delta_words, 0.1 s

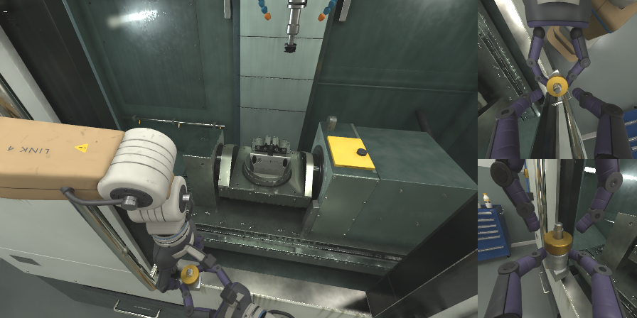R -108 523 189, -83 18 53, 54 0 84, 28, tips 0 -23 146, 0 22 146. L -114 471 192, 0 100 0, -49 0 -87, 49, tips 0 33 146, 0 -32 146. Base. Head -15 40. Camera 1629, 0 64 77, 100 0 0

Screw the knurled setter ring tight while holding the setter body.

R near 1 cw 5 close 15t500534483i500456474 L right 3 down 12 near 2 ccw 6 open 1t500500500i500500500 B500500500
